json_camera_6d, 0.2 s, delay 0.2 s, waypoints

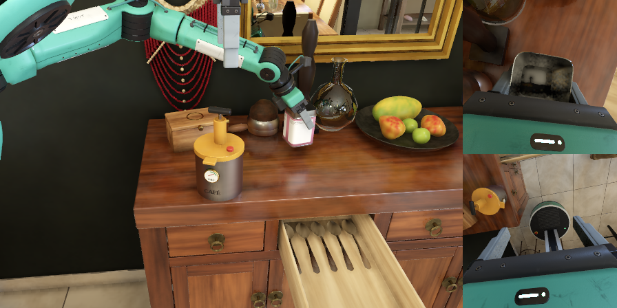R -6 -166 612, 0 85 52, 10 52 -85, 110. L 210 -105 1165, 51 63 59, 30 50 -81, 74. Camera 1489, 0 -85 -52
{"right": {"position": [-0.006, -0.166, 0.612], "rotation": [0.995, -0.048, 0.086, 0.098, 0.521, -0.848], "gripper": 0.110}, "left": {"position": [0.210, -0.105, 1.165], "rotation": [0.802, -0.593, -0.068, 0.305, 0.505, -0.808], "gripper": 0.074}}

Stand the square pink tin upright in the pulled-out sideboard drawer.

{"right": {"position": [-0.007, -0.165, 0.611], "rotation": [0.995, -0.049, 0.086, 0.098, 0.521, -0.848], "gripper": 0.110}, "left": {"position": [0.212, -0.102, 1.141], "rotation": [0.803, -0.593, -0.066, 0.306, 0.504, -0.808], "gripper": 0.068}}
